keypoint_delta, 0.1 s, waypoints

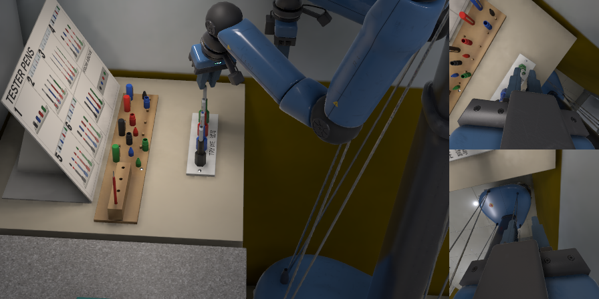R 176 937 1402, -1 100 0, 3 0 100, 30. L 1 949 1325, -14 93 34, 93 0 38, 16. Base. Camera 1943, 3 66 75, 100 -5 0

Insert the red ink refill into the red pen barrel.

R499500501502500498502500498 L501487482 B500500500
